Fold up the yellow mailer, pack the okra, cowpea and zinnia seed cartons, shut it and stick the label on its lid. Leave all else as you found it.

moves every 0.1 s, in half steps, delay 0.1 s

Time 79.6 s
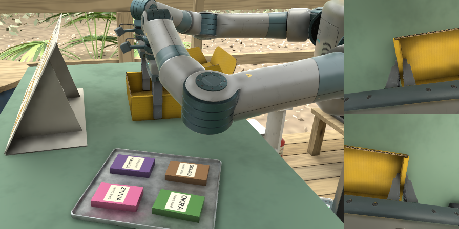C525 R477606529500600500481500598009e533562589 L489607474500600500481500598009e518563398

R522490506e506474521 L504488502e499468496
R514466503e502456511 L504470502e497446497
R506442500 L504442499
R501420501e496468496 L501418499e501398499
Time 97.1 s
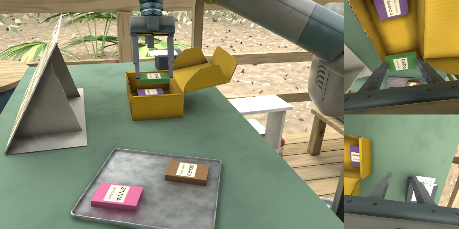C525 R478577567500600500483500599060e547531613 L486582489506590458599500514086e521508438

L490502580
L494500541501496501500
hold
hold
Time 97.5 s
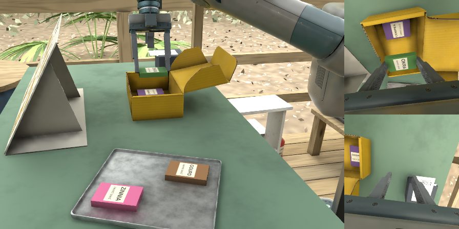C525 R478577568500600500483500599060e547531613 L484582502507591458598500518086e521513456

hold
hold
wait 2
L503498494
hold
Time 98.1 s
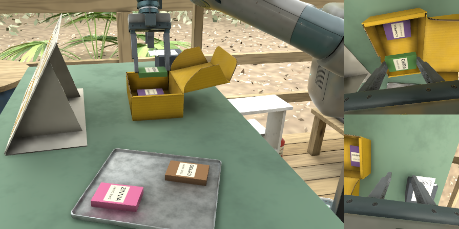C525 R478577567500600500483500599060e547531613 L484582503507591459598500518086e521513456

L503498494
L502498496
hold
hold
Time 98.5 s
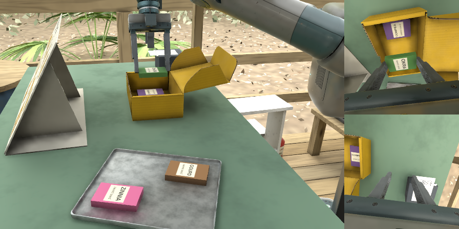C525 R478577567500600500483500599060e547531613 L484582502507591459598500518086e521513456

L502508496
L502522496
L503544494
L503564494
L503582494e483544502
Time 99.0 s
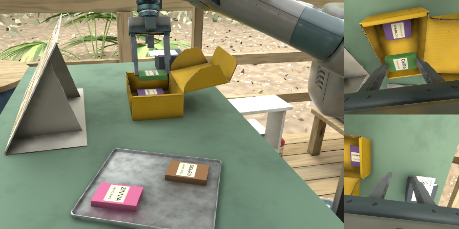C525 R478577567500600500483500599060e547531613 L484586502507591459598500518086e520514455

L502588496e483548505
L503580497500500500500e486544508
L503566497
L501544499
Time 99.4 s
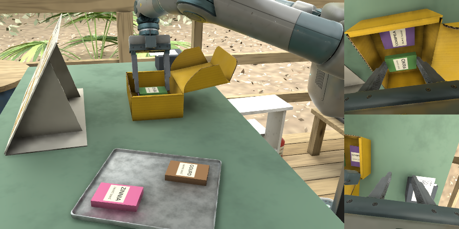C525 R478577567500600500483500599060e547531613 L484600501508590458598500518086e517521455

L501526499500500500514
L501512499
hold
hold
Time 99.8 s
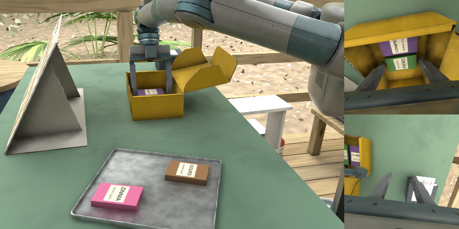C525 R478577567500600500483500599060e547531613 L484607501508590458598500518100e516525455

L503496497
L503486497
L503468497
L501438499
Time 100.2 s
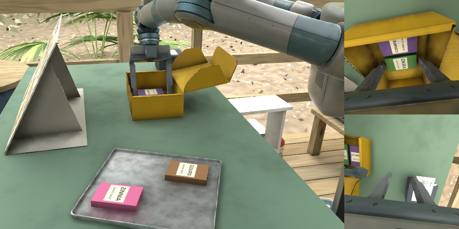C525 R478577567500600500483500599060e547531613 L484606501508590458598500518100e516525455

L502412496e515456502
L502396493
L501396480501500501500
L499416449503502500500
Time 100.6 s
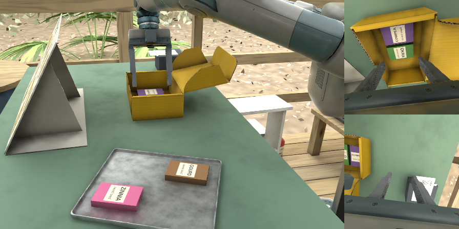C525 R478577567500600500483500599060e547531613 L484591501508590458598500518100e519518455

L496442411503506500503e506462415
L492468377504508499500e503472383
L491482355506510500504e505480361
L491490347506510500500e511490353
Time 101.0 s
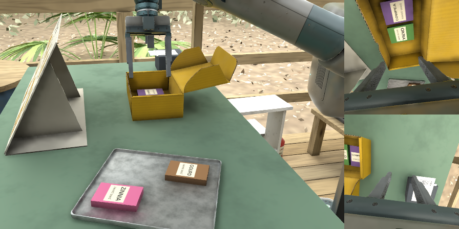C525 R478577567500600500483500599060e547531612 L483582486506591460599500514100e520510442

L493494345506510500506e518496355
L491496347504510499500e525502359
L490498345504510499500e530508362
L491504347506512500500e535516364
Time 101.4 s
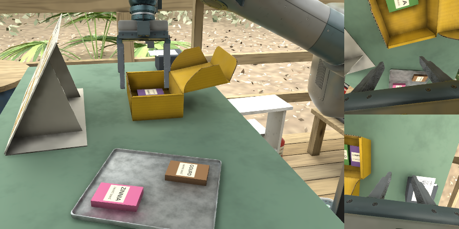C525 R478577567500600500483500599060e547531613 L481581459503593463600500508106e523508415

L491510347507514499500e540524367
L491514347507514499500e544530371
L491518347507514499500e548534379
L491520350506512500500e552538386
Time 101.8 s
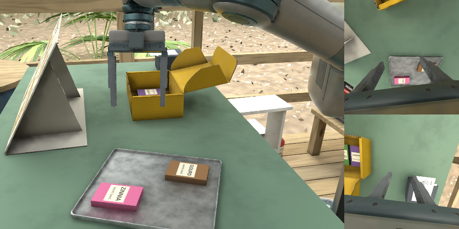C525 R478577567500600500483500599060e547531613 L479583433501594467600499500106e530511391

L491520350507514502500e556540393
L491520350506514500500e559542402
L491518350506514500500e560542409
L492518354506512500500e557542420
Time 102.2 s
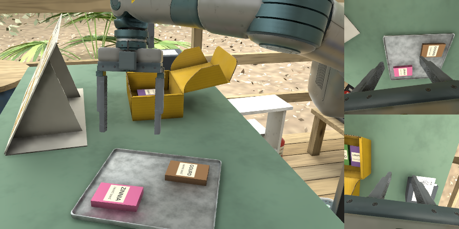C525 R478577567500600500483500599060e547531613 L477587406498596472600499491106e541517371

L492516365506512500500e553538431
L495514392504510502500e540530452
L496508425
L499502460501504501500
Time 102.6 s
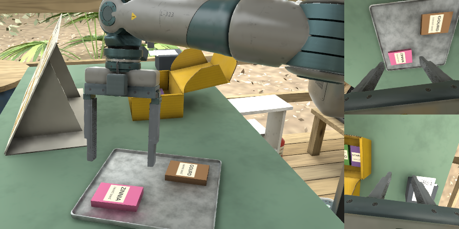C525 R478577567500600500483500599060e547531613 L475590384496597476599500484106e550524358

hold
hold
hold
hold
hold
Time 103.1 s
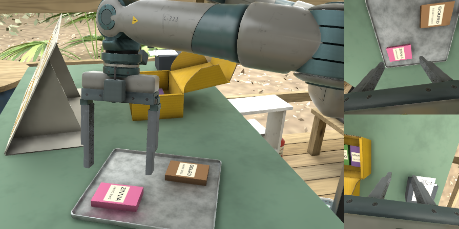C525 R478577567500600500483500599060e547531612 L475591381496597476599500483106e553526355

L501498504
L503498506
hold
hold
L503496503
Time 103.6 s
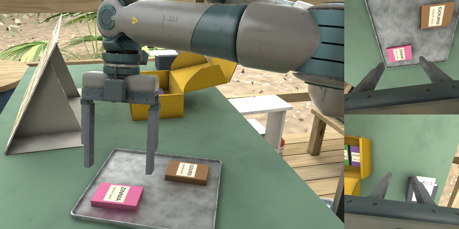C525 R478577567500600500483500599060e547531612 L475591381496597476599500483106e552526356

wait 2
L501508501
L501522499
L502544496500498500500
L502558496
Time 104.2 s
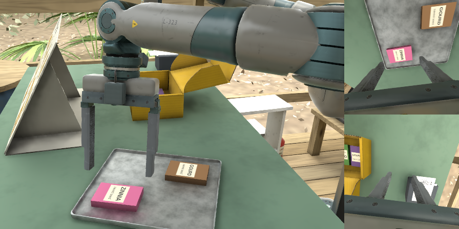C525 R478577567500600500483500599060e547531612 L475593381496597476599500483106e552526356

L503562497
L501558499
L503544500
L501530501e491504505
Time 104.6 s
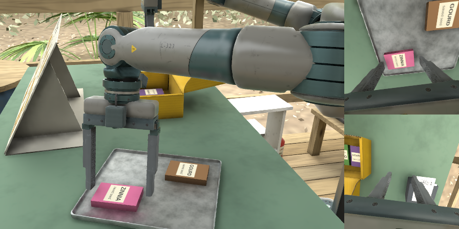C525 R478577567500600500483500599060e547531612 L475604380496597476599500484106e552531355

L501514501500500500500e490502507
L501504501e493496507
Le493504504
L504498502500500500471
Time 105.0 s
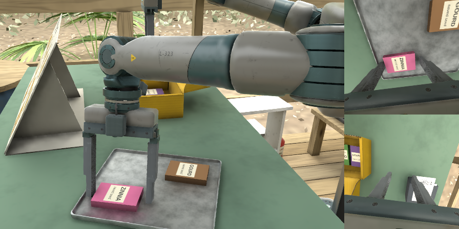C525 R478577567500600500483500599060e547531612 L475607380496597476599500484106e551532355

hold
hold
hold
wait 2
L501486501
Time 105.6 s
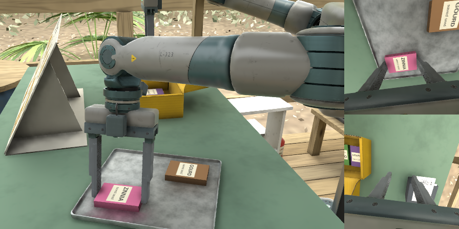C525 R478577567500600500483500599060e547531613 L475607380496597476599500484086e551532355

L501470501
L501446507
L504428519500498500500
L507428551500494500500e482462528
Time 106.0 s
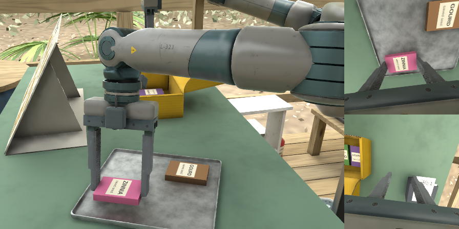C525 R478577567500600500483500599060e547531613 L475602381496597476599500484086e551531355

L511438585499492501500e470458541
L516452619497490500500e456456558
L518462639500488500500e448460568
L520466648501486499500e442462576
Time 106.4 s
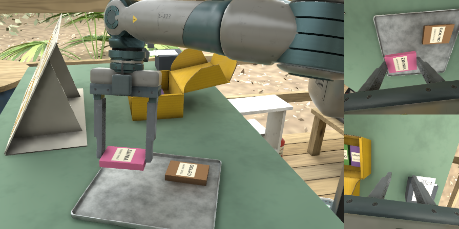C525 R478577567500600500483500599060e547531613 L476592396497597475599500489086e548524360

L520470651501486499500e442462584
L520470651501486499500e442464590
L520472651500486500500e444462599
L520470651500486500500
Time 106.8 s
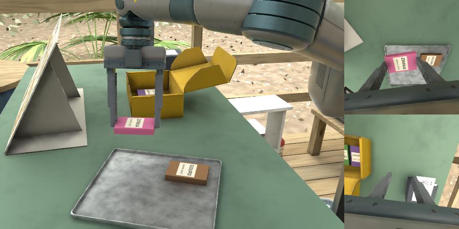C525 R478577567500600500483500599060e547531612 L479587421500597475600500498086e539517373

L520470651501486501500
L520474651503486500500e452474610
L520482651503486500500e455478616
L520492651500486500500e457482624
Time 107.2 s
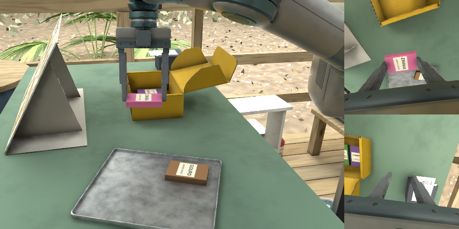C525 R478577567500600500483500599060e547531612 L483582447501597475600500506086e530511391

L520500651500486500500e460492627
L519504646500488500500e464498626
L518504636501488501500e473500618
L515504607501490501500
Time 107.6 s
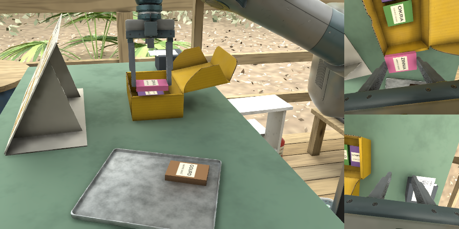C525 R478577567500600500483500599060e547531612 L486582473504597475599500514086e524508413

L512502574
L506500538
hold
hold
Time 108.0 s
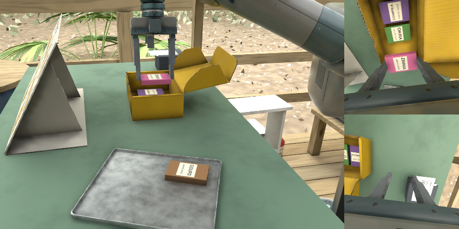C525 R478577567500600500483500599060e547531613 L487583486504597475598500518086e521508426

hold
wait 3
L502498496
hold
hold
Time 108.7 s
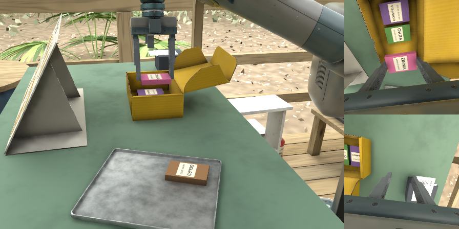C525 R478577567500600500483500599060e547531613 L487583486504597476598500518086e521508426

hold
L503508497
L503522497
L503546497501498499500
L501564499e484534501
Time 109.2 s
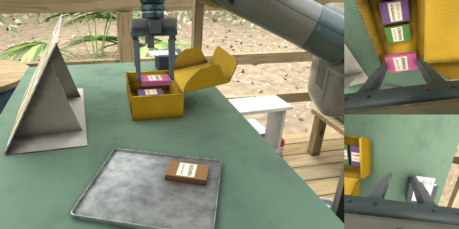C525 R478577567500600500483500599060e547531613 L487584486504597476598500518086e521509425

L501580499e482542501
L503586500e481544504
L503580500501500501500e483544502
R504498499500498500503 L501566499
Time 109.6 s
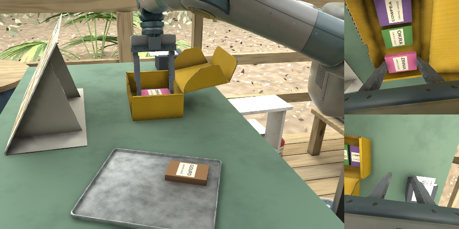C525 R478577567500600500483500599060e547531613 L487597486505597476598500519086e518515425

R519494496501488501500e505492506 L501544499
R539488491504474504506e522476521 L501526499500500500515
R573480484507448510500e540472542 L503512500
R605472478509424516508e550478557 L503500500
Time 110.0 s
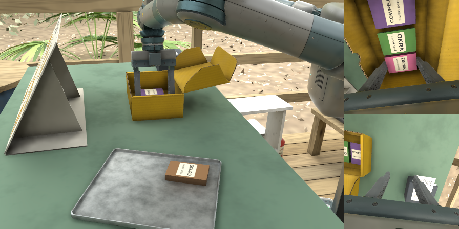C525 R480577567499600501477499597068e548530614 L487607486505597476598500519094e517520425

R628468473512406519500e559486566 L503486497
R640464471514396517507e560490564 L501470499
R644464467514392517500e559490557 L501444499
R644464464514392517507 L501420499501498501500
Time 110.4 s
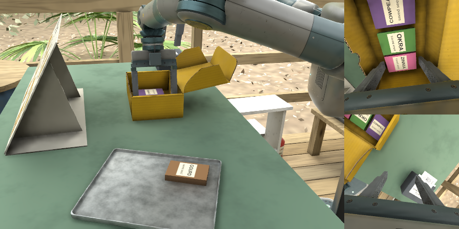C525 R500572563487599505434488574083e559526625 L487606486505597476598500519101e517519425

R643464460514394517500 L504402496504490499500
R636466452514400517503 L506398492507480499484e520456481
R616476433511416515500 L508420485514460498500e520466462
R591486410510434510500 L509444481520444498465
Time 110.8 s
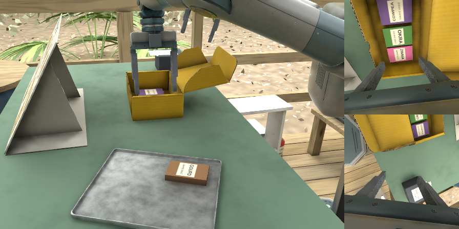C525 R524566556473596500406473519093e568524633 L488591485506597479597499524101e520512423

R561498380505456506500 L511468476526430498500
R538506358504474502500 L508480473530420497481
R522510348501484499500e411458375 L509486472533412497500e528506395
R516510356500490500500 L508488471534406496481e537508387
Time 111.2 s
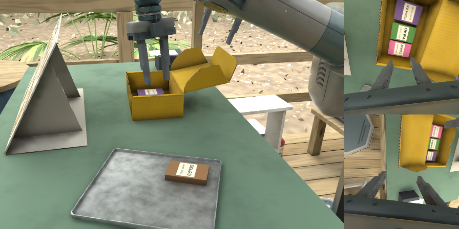C525 R536565539468595495406468488093e561518624 L489583482512599495581493558047e523510411

R514508386500492500500 L508488471536404494500e545508381
R511506421 L508488471536404494482e549512383
R507502458 L505490473534410496500e552514391
L504494477530418497491e551514406
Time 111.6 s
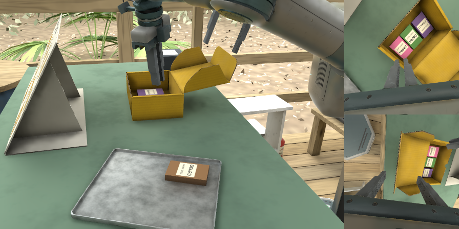C525 R538567517468595495407468483093e549511604 L490582477509597523538476589009e531510391

L502510479527424497500e548518417
L502522479526432495500e544520427
L502534485519452496500
L500534492
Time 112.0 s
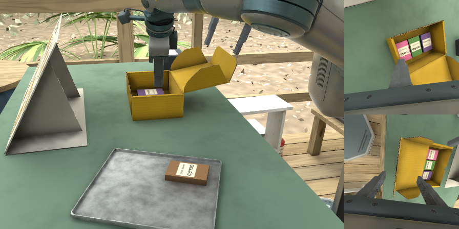C525 R538567515468595494407468483093e548511602 L490583473496592540493460591000e540513375

L501524499503492500500
hold
hold
R503498500
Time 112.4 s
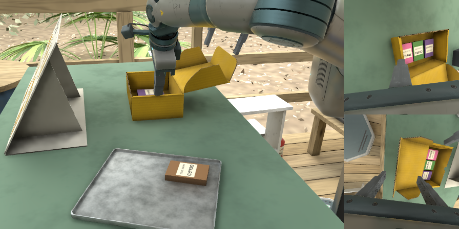C525 R538567515469595494407468483093e548511602 L490588471492590544483456588000e541515371

hold
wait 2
L503498503
L503498506
hold
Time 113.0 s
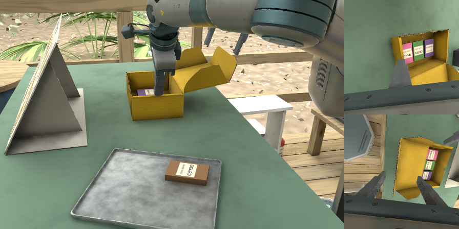C525 R538567515469595494407468483093e548511602 L490588471492590543483456588000e541515371

hold
hold
hold
R496510501498500504500 L503514503
R489524500498500507500 L503528506499500501500
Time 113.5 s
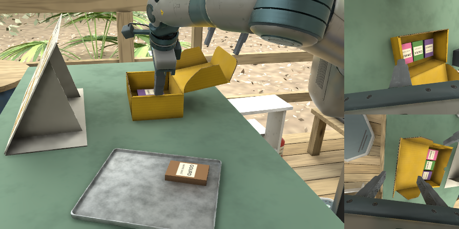C525 R538567515468595494407468483093e548511602 L490588472492590543483456588000e541515372

R473548498497498514500 L503534509
R462568497495498518500 L501528507
R455582496495498521500 L501518504
R455584496495500521500
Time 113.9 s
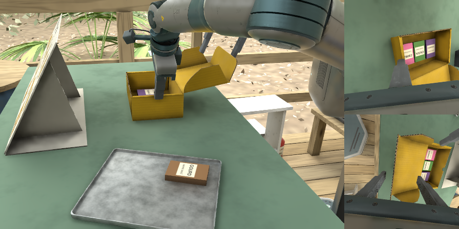C525 R533576514461592492410460483093e546516603 L490591473491590544483455588000e540516372

R462568497496500520500
R472548499497500514500
R486524500
R494510500498500504500
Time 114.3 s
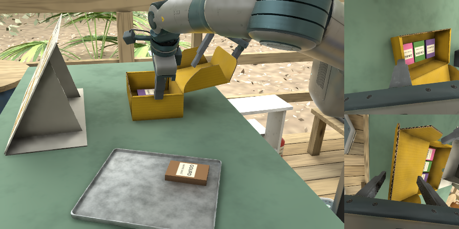C525 R527587514452587491415451484093e543526603 L490591473491589544483455588000e540517372

hold
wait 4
R500500503
R497500503
hold
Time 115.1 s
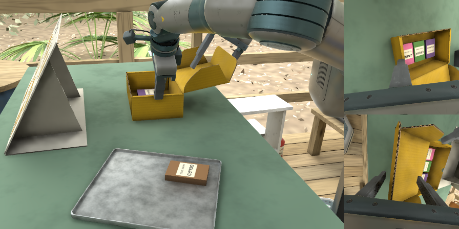C525 R526588513450586490415450484093e542527603 L490591473491589544483455588000e540517372

hold
hold
R492498500
R480490499501500499500
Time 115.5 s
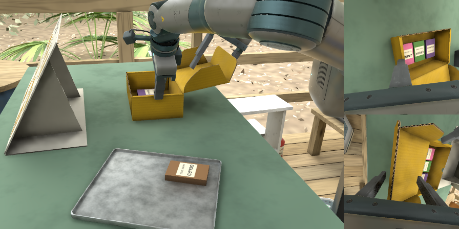C525 R526588514450586490415450484093e542527603 L490591473491589544483455588000e540517372

R473454498502500496500
R469414496500500494500
R461390493500500494500
R447394490502500493500
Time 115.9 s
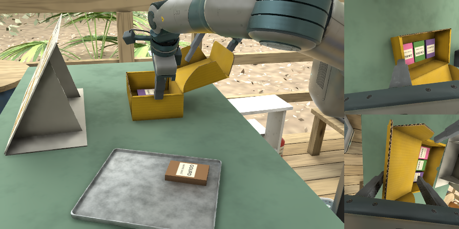C525 R521579513453588491414452483093e543524603 L490591473491589544483455588000e540517372

R430406486502500493500
R417418484502500493500
R409428484
R404436482
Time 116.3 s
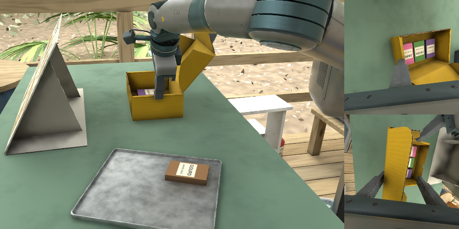C525 R509563510457590492412457483094e545516600 L490591473491589544483455588000e540517372

R400444481498500504500
R396452482498500507500e489490461
R390472482497500511500e484500463
R389494481497500514500e481514465
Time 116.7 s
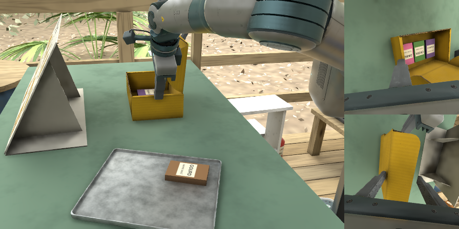C525 R492554507457590492412456483094e542514593 L490591473491589544484455588000e540517372

R403518484497500514500e478528474
R425536487e479534481
R466554496500500503500e483534491
R499568501503500492487
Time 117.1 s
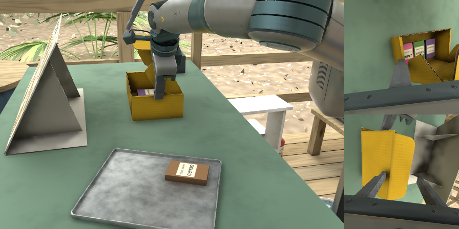C525 R476556504452587490415451483093e539517588 L490591473491589544483455588000e540517372

R508574503507500469500
R503568503512500445500
R500566500512500434500
R510564502509500442500
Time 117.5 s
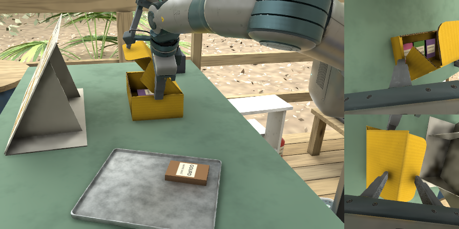C525 R476569504471596495406470481080e536522583 L490591473491589544483455588000e540517372

R523560504506500459500
R528552507505500476500
R527542508503500486500
R520532506503500489500
